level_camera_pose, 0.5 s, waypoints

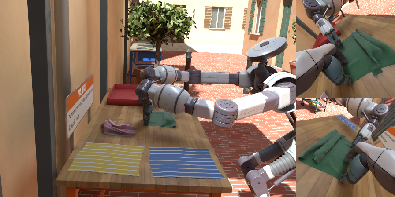R 33 578 1901, 0 100 -4, 0 -4 -100, 54, tips 21 21 153, 30 95 155, 6 95 154. L 18 588 1710, 0 100 3, -1 3 -100, 55, tips 22 -20 153, 30 -96 155, 6 -96 155. Base. Camera 1459, 1 26 97, 100 -4 0
R508645725500600496500496400054t500500500i500500500m500500500 L504647678500600503499503400055t500500500i500500500m500500500 B500500500

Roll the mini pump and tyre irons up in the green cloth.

R508648725500600496500496400054 L505648677
